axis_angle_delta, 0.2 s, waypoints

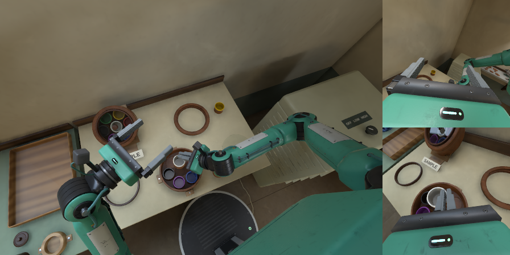R 461 34 132, 62 48 -62, 61 -79 1, 4. L 467 109 443, 29 -96 -7, -95 -29 13, 110. Camera 279 116 871, 34 -23 -91, -50 -86 3

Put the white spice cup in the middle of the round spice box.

right position: -1.8 0.2 -0.6; rotation: -0.82 0.37 0.43 0.2; gripper: 0.0
left position: 0.0 0.0 0.0
